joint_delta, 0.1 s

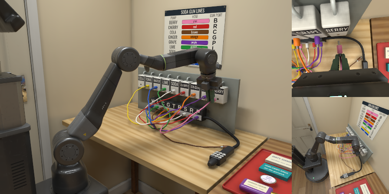R joints 22 43 38 7 83 -23, 681 -289 202, 31 1 -95, 1 -100 0, 8. Torso joints 264. Base. Camera -368 -861 501, 70 68 -24, 70 -72 1

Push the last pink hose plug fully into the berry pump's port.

R498507490497506503492 B500500500
